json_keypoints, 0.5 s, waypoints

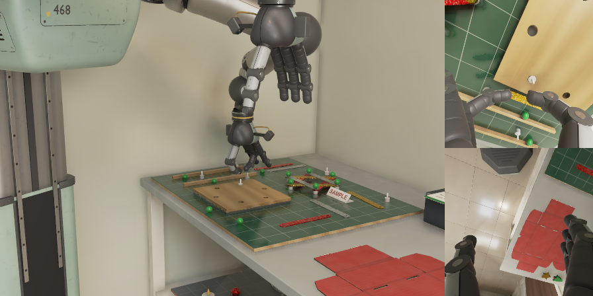R 476 97 351, 0 0 -100, 0 100 0, 126, tips 0 -75 145, 23 74 147, 0 74 147, -23 74 147. L 103 555 52, 0 0 -100, -4 -100 0, 19, tips 0 19 129, 23 -98 133, 0 -17 131, -23 -99 132. Base. Camera 948 -688 487, -58 78 -24, 81 59 0
{"right": {"points": [476.1, 96.8, 470.5, 475.8, 23.5, 350.7, 475.8, 169.6, 350.4], "thumb": [0.0, -75.3, 145.1], "index": [23.0, 73.6, 146.7], "middle": [0.0, 73.6, 146.7], "ring": [-23.0, 73.6, 146.7]}, "left": {"points": [102.6, 554.4, 171.9, 102.4, 535.3, 51.8, 103.9, 574.4, 52.0], "thumb": [0.0, 19.4, 128.9], "index": [23.0, -97.7, 133.4], "middle": [0.0, -17.5, 130.6], "ring": [-23.0, -99.3, 132.2]}, "base": [0.0, 0.0, 0.000]}

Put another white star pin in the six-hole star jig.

{"right": {"points": [475.4, 98.0, 470.7, 475.2, 24.8, 350.8, 475.3, 170.9, 350.6]}, "left": {"points": [78.5, 616.1, 159.5, 80.1, 597.3, 39.4, 76.8, 636.3, 39.6], "thumb": [0.0, 19.2, 129.0], "index": [23.0, -99.2, 131.8], "middle": [0.0, -17.8, 130.5], "ring": [-23.0, -103.3, 128.2]}, "base": [0.0, -0.1, 0.000]}
